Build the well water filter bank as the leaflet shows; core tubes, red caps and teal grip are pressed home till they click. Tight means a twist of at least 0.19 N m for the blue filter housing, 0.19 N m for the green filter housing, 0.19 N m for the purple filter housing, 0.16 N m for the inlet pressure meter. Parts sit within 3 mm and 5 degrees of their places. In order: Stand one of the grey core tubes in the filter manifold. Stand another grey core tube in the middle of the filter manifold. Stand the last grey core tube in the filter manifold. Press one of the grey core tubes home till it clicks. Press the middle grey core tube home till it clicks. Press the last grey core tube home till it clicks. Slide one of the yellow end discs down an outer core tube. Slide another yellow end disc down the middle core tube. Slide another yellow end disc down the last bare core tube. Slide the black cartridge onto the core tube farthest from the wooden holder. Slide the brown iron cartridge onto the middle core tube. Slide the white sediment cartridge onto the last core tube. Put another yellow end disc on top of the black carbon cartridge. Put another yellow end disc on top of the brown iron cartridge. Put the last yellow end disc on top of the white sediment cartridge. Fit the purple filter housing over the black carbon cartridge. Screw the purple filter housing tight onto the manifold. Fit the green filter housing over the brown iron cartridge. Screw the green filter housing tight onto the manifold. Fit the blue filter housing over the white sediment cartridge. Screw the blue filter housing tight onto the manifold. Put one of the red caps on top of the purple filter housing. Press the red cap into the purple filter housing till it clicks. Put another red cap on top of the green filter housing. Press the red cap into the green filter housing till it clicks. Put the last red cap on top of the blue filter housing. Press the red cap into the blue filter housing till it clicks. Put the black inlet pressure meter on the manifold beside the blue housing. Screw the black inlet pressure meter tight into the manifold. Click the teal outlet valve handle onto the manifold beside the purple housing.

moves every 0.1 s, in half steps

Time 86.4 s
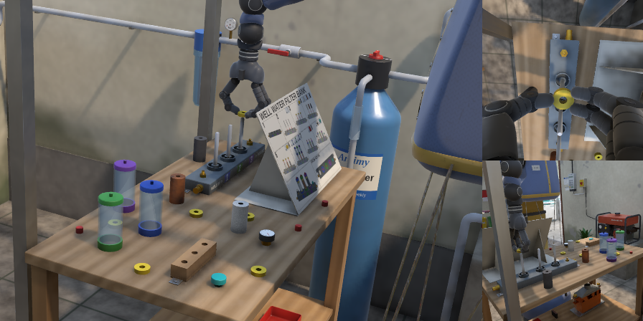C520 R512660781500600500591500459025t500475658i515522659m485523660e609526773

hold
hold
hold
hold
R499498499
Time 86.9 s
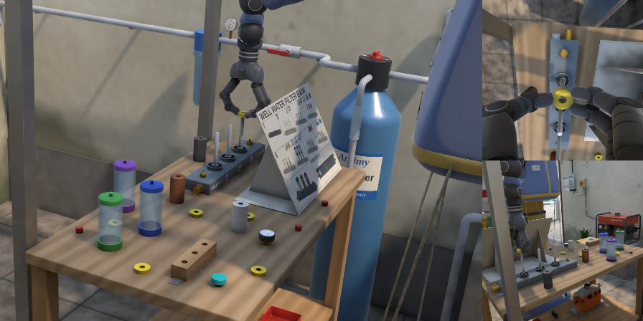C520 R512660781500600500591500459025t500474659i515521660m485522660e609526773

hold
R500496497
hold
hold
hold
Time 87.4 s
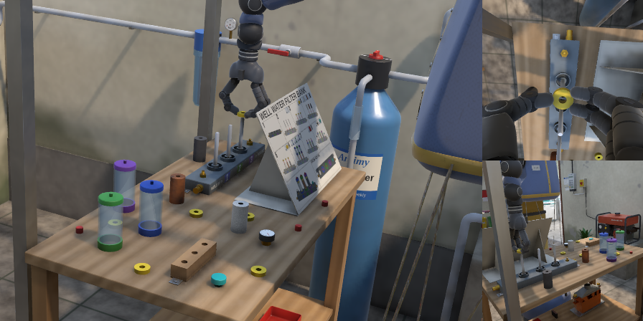C520 R511660781500600500591500459025t500474659i515521660m485522660e609526773

R500498497500500503500
R500500497497500503500
R503502497
R503504497
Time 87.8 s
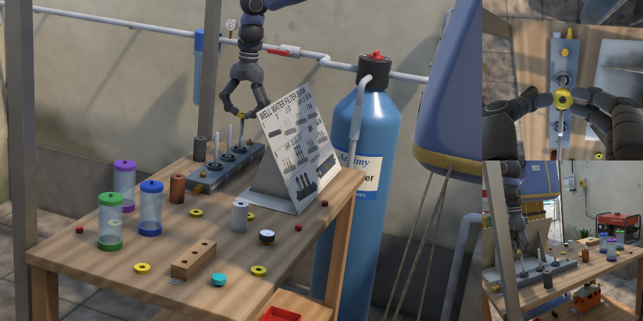C520 R511661781499600498591500459025t500474659i515521660m485522660e610526773

R501506499
R500506497
R502506496
R502506496
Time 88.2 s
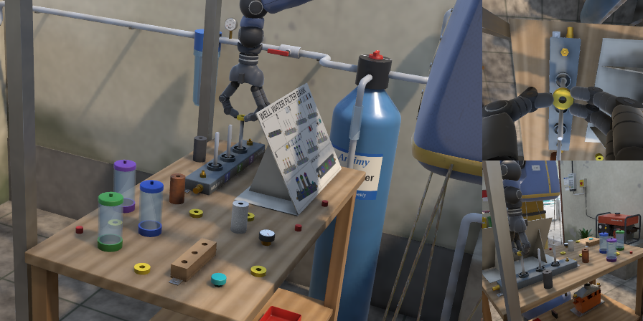C520 R511663781499600498591500459025t500474659i515521660m485522660e609527773

R501502499
hold
hold
hold
R502516496e487510495
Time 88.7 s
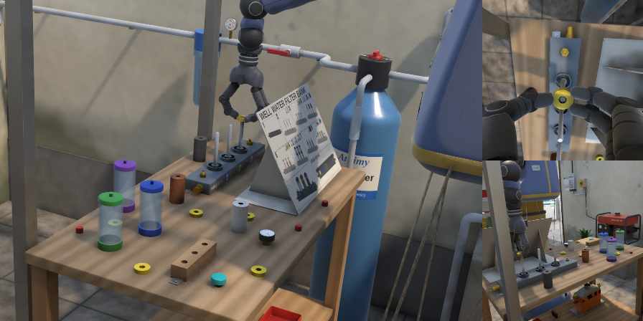C520 R511663782499600498591500459025t500474659i515521660m485522660e609528773

R502536496t500505498i500497499m500496498e479518495
R500552497
R500558497
R503562497
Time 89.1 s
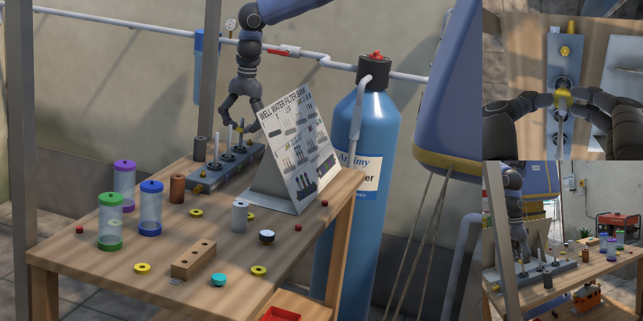C520 R511674781499600498591500459025t500474659i515522660m485522660e606532772

R503558497
R500548497
R500538497t500503499i500498499m500497499
R502522496t500501500i500499500m500499500
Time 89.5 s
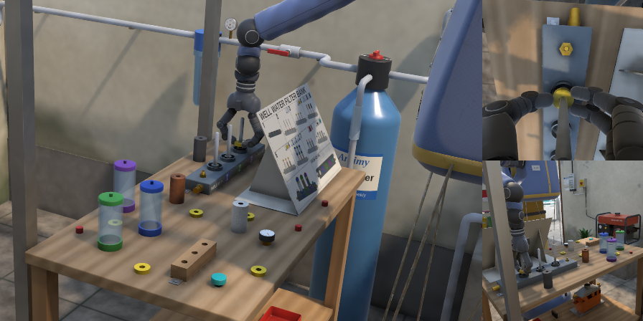C520 R511684782499600498591500459025t500474659i515522660m485522660e603539771

R502508496t500499500i500501500m500501500
Rt500498500i500502500m500502500
R501498499t500496500i500504500m500504500
Rt500495500i500505500m500505500
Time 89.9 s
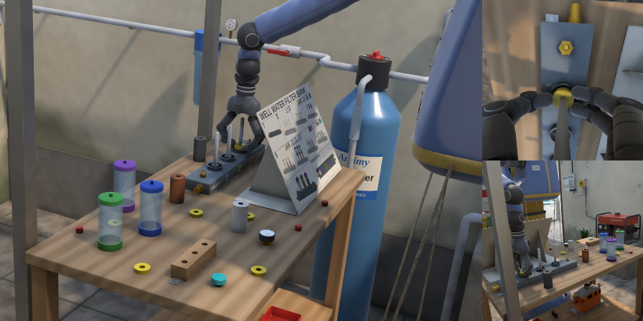C520 R511687781499600498591500459029t500472659i515524660m485524660e602540771

Rt500495500i500507500m500506500
Rt500497500i500507500m500505500
Ri500507500
Rm500502500
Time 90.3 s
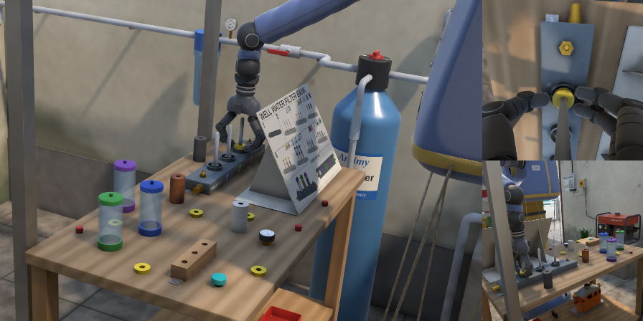C520 R511687781499600498591500459040t500468659i515531660m485530660e602540771

R502486496i500502500
R502468496i500499500
R501450499i500498500
R501444499i500498500e506476503
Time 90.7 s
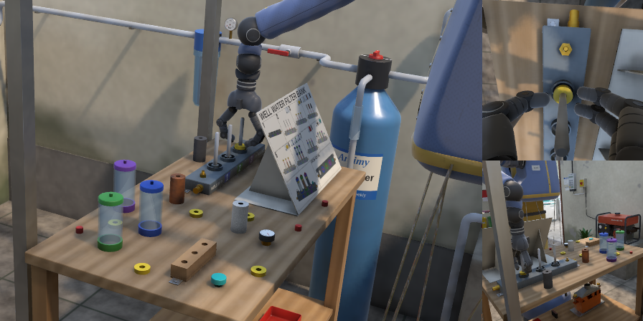C520 R512682782499600498591500459041t500467659i515532660m485531660e605537772

R500442497e504472502
R500440497e504472502
R502442496
R500442497
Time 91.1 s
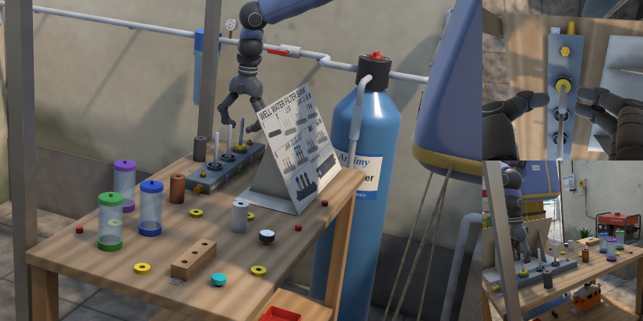C520 R511670781499600499591501459041t500467659i515531660m485531660e607530773

R502442496
R500440494
R491440476500496500500
R477450442500492500500
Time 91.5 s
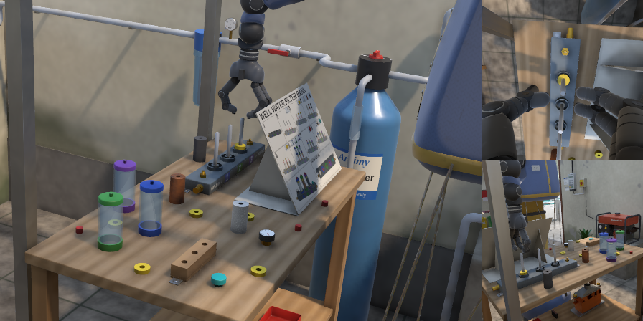C520 R511658780498600498592501460041t500467659i515531660m485531660e610525774

R464466413501490499500e458488487
R460486396501488499500e446494482
R457504390500486500500e441502480
R457512393500484500500
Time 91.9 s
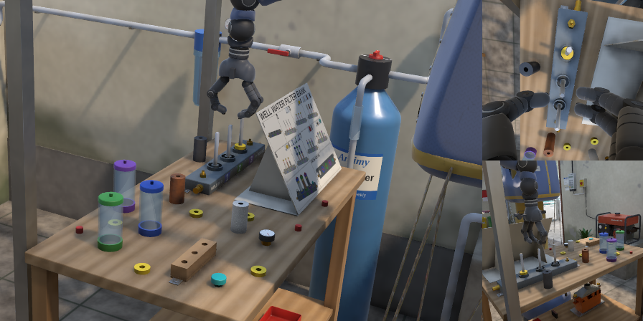C520 R502655760499600499595501468041t500467659i515531660m485531660e601523771

R457512396500484500500
R461520392500484500500
R457516393500484500500
R458516392500482500500e427514464
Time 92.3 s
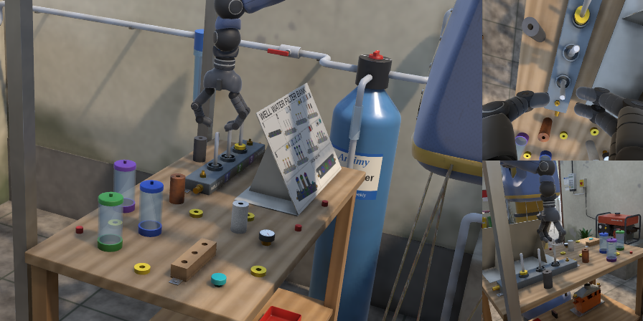C520 R494658741499600499598501478041t500467659i515531660m485531660e587525765

R463518391500482500500e428512463
R468518391500482500500e431512463
R480518389500482500500
R495516388500482500500
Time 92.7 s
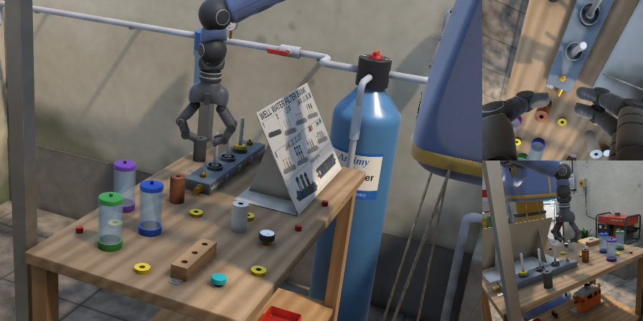C520 R485663716500600500600500493041t500467659i515531660m485531660e572527757

R518518389500482500500
R538518396499482501500
R556516404499484501500e485514489
R571514417500484500500
